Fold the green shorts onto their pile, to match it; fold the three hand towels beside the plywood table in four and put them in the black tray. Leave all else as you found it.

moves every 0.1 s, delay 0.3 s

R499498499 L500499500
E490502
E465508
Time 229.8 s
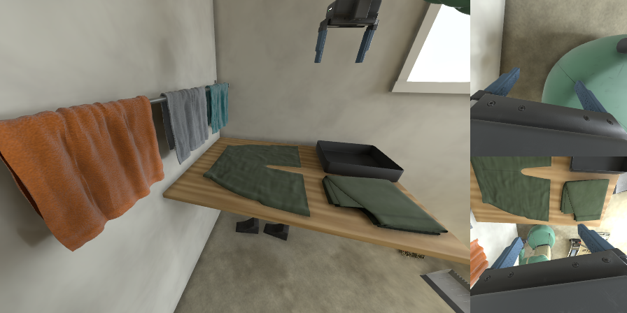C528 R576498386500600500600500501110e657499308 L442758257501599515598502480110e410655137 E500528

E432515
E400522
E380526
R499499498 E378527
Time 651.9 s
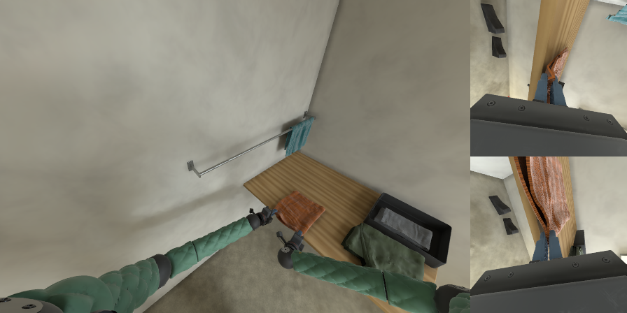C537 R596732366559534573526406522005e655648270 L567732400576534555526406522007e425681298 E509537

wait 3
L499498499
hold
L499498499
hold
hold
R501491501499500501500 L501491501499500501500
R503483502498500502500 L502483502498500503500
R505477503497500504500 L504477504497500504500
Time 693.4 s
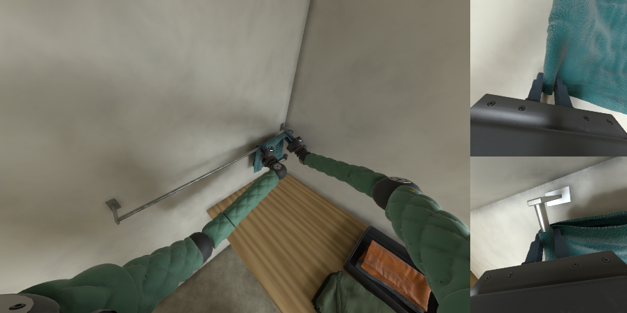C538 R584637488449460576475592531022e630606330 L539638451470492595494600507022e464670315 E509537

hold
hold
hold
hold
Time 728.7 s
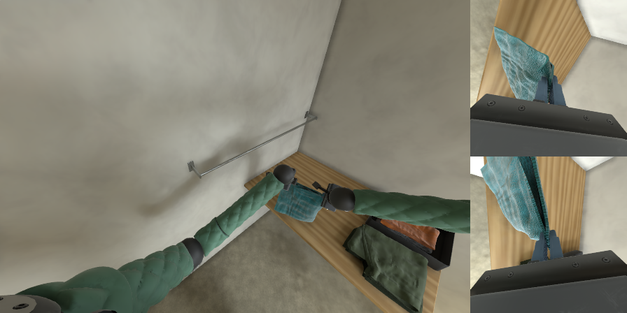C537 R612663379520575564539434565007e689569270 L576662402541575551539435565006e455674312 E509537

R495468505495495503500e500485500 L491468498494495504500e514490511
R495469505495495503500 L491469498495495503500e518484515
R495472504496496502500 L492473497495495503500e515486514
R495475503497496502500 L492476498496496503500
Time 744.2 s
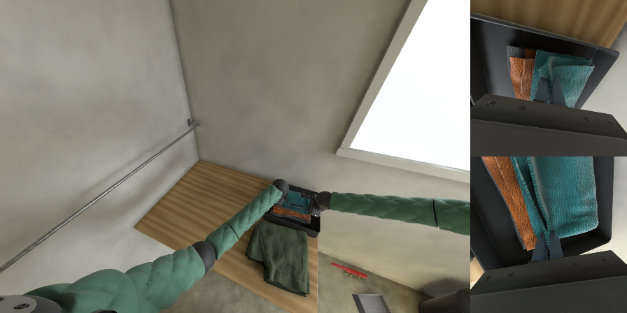C538 R611717393497593538535466587007e674588293 L572717409519594529536465587006e466674308 E509537

hold
hold
hold
hold
R499498499500500500506 L499498499500500500506
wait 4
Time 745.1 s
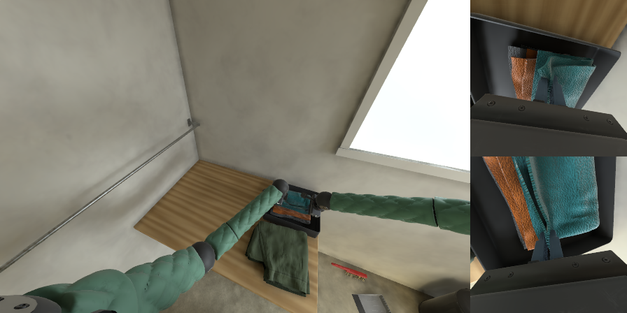C538 R611718393497593538535466587007e674588293 L571717409520594530535465587009e466674308 E509537

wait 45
R498498498500500500509 L499499499500500500509
hold
R498499498500500500507 L498498498500500500516
R498499496 L497498495
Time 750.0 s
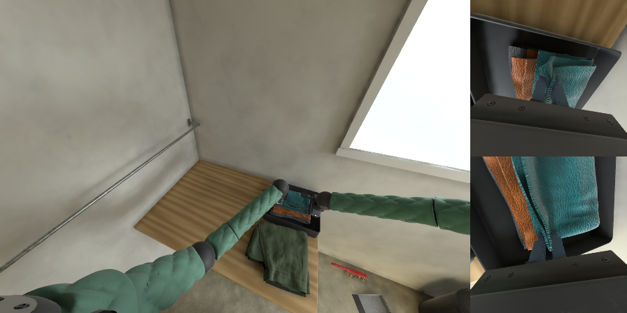C538 R611717393497593538536466587013e674588293 L571718409519594529536466587013e466674308 E509537

R496499493499500500504 L496499493499500500504
R494499488 L495499489
R493498484499500500500 L493498486498500500500
R492498481498500501500 L492498482
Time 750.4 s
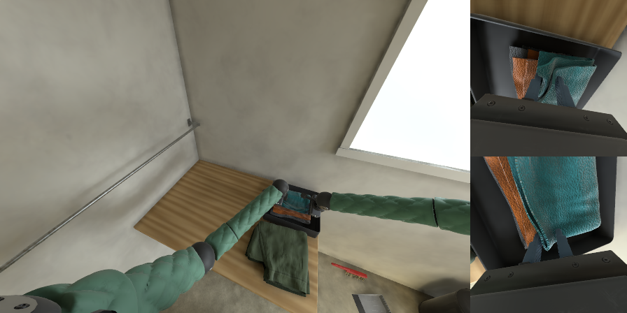C538 R610718392496593538536466587028e674588293 L571718408519594529536466587029e466675307 E509537

R492494481499500500503 L491494482499500501503
R493483485502500499500 L493484485502500500500e494503497
R495472491505500498505 L495471492505500498504e493501500
R496464493507500497500 L496464493507500497500e492501499
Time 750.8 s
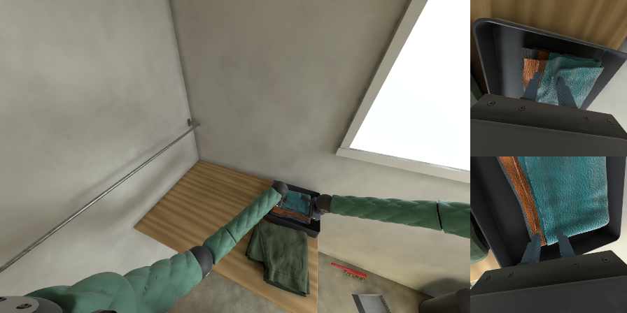C538 R608717386496593536536468588035e676588290 L569718402519594527536468588036e462678302 E509537

R497461492508500496504 L496461493508500496504e492501499
R498459491509500496500 L494460493509500496500e491502499
R498460491509500496504 L493460493509500496504e491502499
R499462490508500497500 L493462493508500496500e493501500
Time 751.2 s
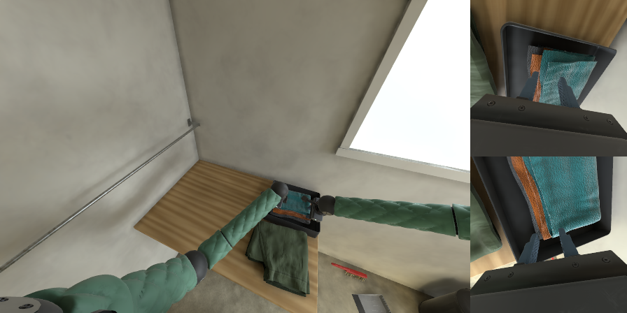C538 R606706382499590543535460585044e681585283 L567706398521592534535460585044e457680300 E509537

R499463491508500497500 L492464494508500497500e494500501
R499468491507500497500 L492468494507500498500e495499502
R500473492505500498500 L494472494505500498500e497499503
R499483495503500499500 L496483496
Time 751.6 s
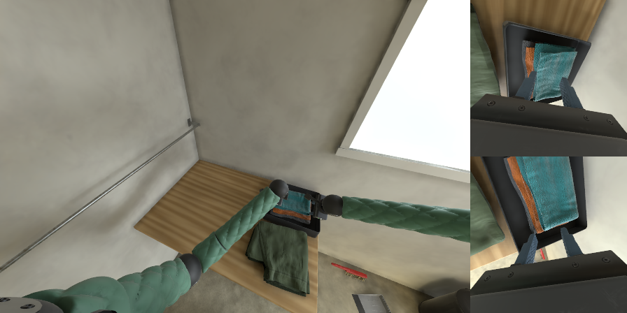C537 R606691379503585553533450580048e685581276 L565691396526586544532449580048e453681299 E509537

R499493498501500499503 L497493498501500499503
hold
hold
R499498499 L499499500
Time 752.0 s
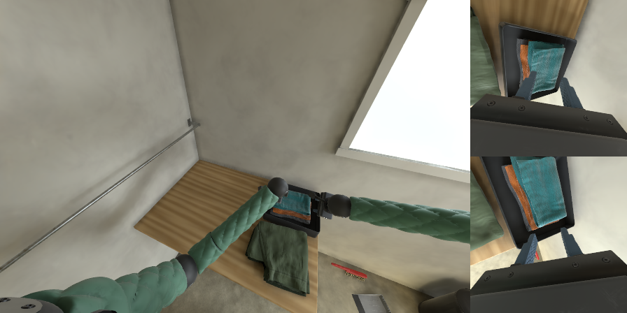C537 R606680376505581559531443576048e688579270 L563681394528582550531443576048e450682299 E509537

hold
hold
hold
R500493493502500499500 L491493497501500500500
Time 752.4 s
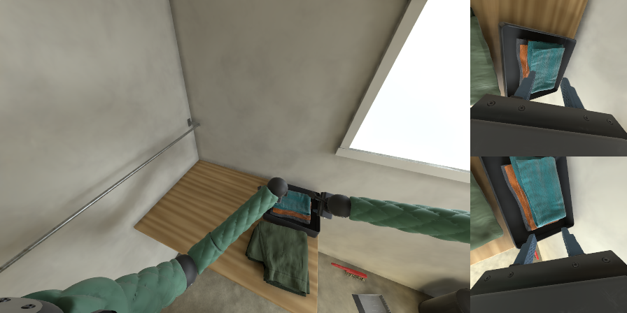C538 R606680376505581559531443576051e688579270 L562681394529581551531442576051e450682299 E509537

R501488487503500499500 L483487495503500499500
R503483482504500498500 L477483493504500498500
R504479479505500498503 L474480491505500498503e479502496
R504477476506500498500 L469478491506499497500e475502496
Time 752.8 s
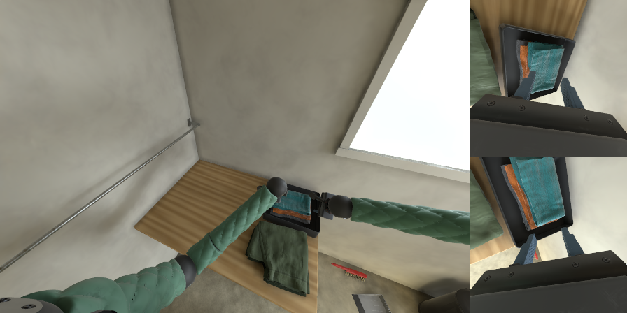C538 R607678373506579561530441575051e689578266 L559678393529580552531441575051e447682297 E509537

R505476474506500497504 L467476491506499497500e473502495
R506475473506500497500 L465475491507500497500e472502494
R506474473507500497500 L464474490507500497503e471500493
R505474472507500497500 L464474489507500497500e471500492
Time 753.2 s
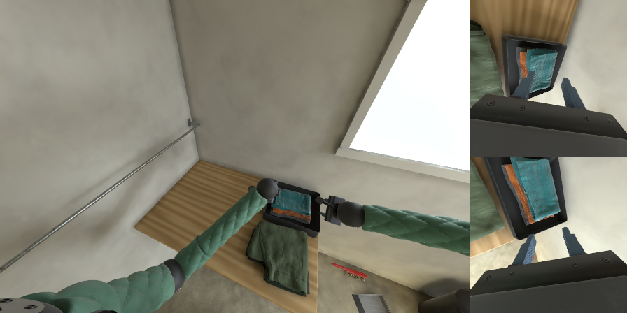C537 R609670366508575566529435570055e692576259 L549671390531576558528435570054e439684295 E509537

R505474471507500497503 L464472490507500497500e471499493
R505474472507500497500 L464474490507500498500e471498493
R505475474506500497500 L467476490506500498503e473497493
R505477476506500497500 L468477491506500497500e474497493
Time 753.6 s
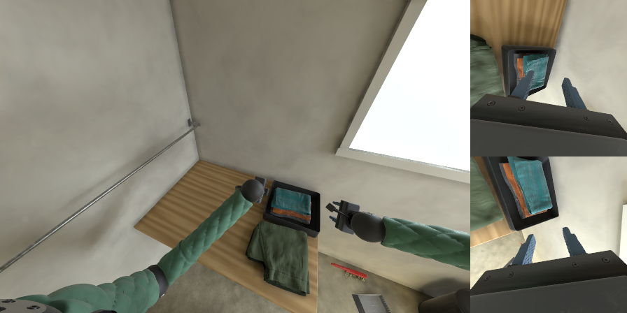C537 R613658353511566574526426562058e696572240 L533658385535567566525426562057e421684290 E509537

R504479478506500498500 L472480492505500498500e477497493
R503482481505500498500 L476483494504500498500e482497495
R503485485504500498503 L480485495504500498500e485497496
R501491491 L488492496e492499499
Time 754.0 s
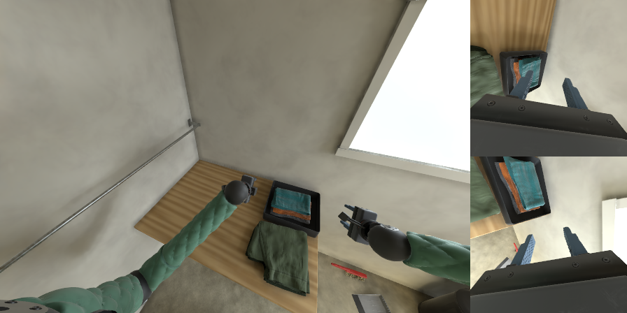C537 R615649343514559579523420556058e698569226 L520649382537560571523420556060e409683286 E509537

L495496498
hold
hold
hold
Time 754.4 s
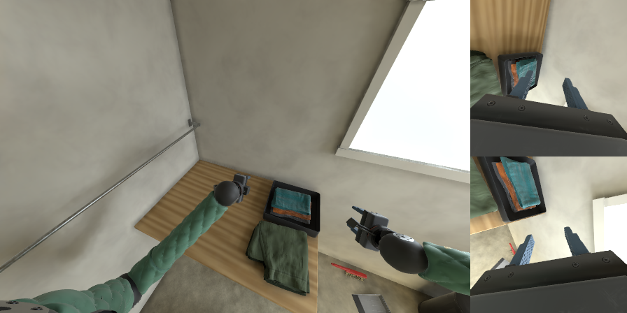C537 R617645339514556581521418553061e698568220 L515646381538557573521418553060e405683285 E509537

hold
hold
hold
hold
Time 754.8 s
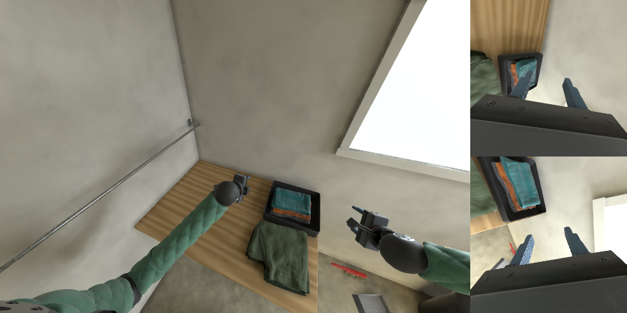C537 R616645339514556581521418553061e698568220 L515646381538557573521418553060e404683284 E509537

hold
hold
hold
hold
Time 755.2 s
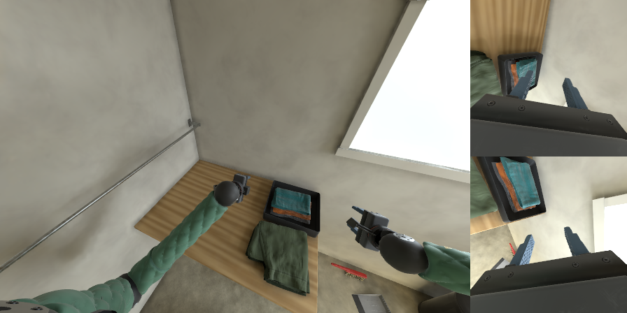C537 R617645339514556581521418553061e698568220 L515646381538557573521418553060e404683284 E509537

hold
hold
hold
hold
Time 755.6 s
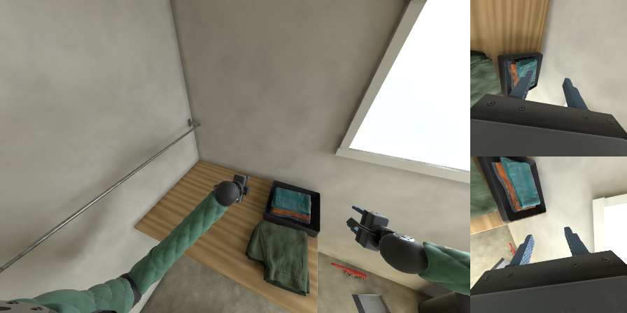C537 R616645339514556581521418553061e698568220 L515646381538557573521418553060e404683284 E509537

hold
hold
hold
hold
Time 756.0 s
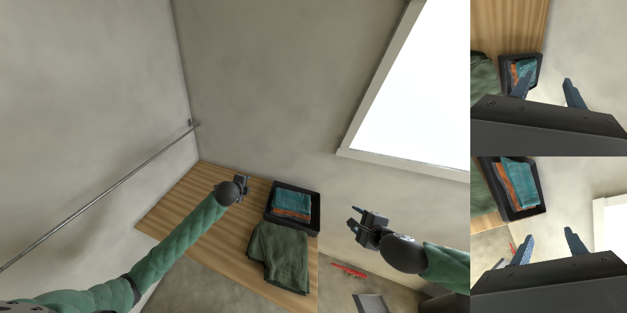C537 R616645339514556581521418553061e698568220 L515646381538557573521418553060e404683284 E509537

done
